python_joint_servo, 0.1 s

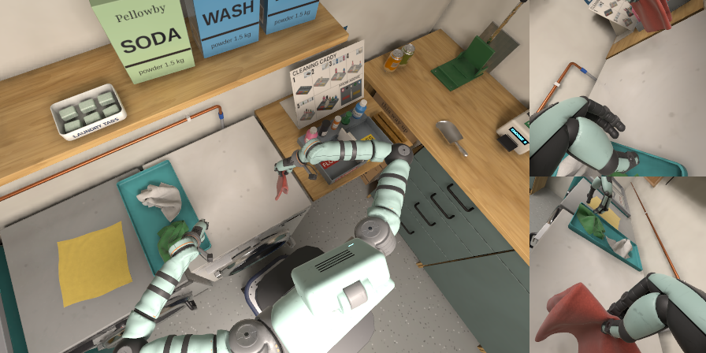R joints 59 80 -54 121 103 -58 18, 435 -204 188, 1 0 -100, 60 80 0, 0, tips 12 28 105, 18 41 105, 4 40 106. L joints 62 75 -65 124 83 -53 37, 430 174 143, 0 0 -100, -69 72 0, 30, tips 13 -18 105, 18 -61 105, 3 -61 105. Torso joints 303. Base. Camera 143 163 1234, 28 -27 -92, -60 -80 4
right.servo_j([1.025, 1.394, -0.949, 2.114, 1.792, -1.015, 0.306])
right.gripper.move(0.000)
right.move_thumb(0.012, 0.028, 0.105)
right.move_index(0.018, 0.041, 0.105)
right.move_middle(0.004, 0.040, 0.106)
left.servo_j([1.075, 1.313, -1.142, 2.165, 1.442, -0.933, 0.647])
left.gripper.move(0.030)
left.move_thumb(0.013, -0.018, 0.105)
left.move_index(0.018, -0.061, 0.105)
left.move_middle(0.003, -0.061, 0.105)
torso.move(0.303)
base.move(0.000, 0.000, 0.000)

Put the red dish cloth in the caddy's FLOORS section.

right.servo_j([0.947, 1.550, -0.922, 2.193, 1.757, -0.928, 0.374])
right.move_thumb(0.013, 0.042, 0.101)
right.move_index(0.017, 0.033, 0.101)
right.move_middle(0.004, 0.035, 0.103)
left.servo_j([1.076, 1.312, -1.142, 2.165, 1.442, -0.934, 0.647])
left.move_index(0.017, -0.061, 0.106)
left.move_middle(0.003, -0.060, 0.105)
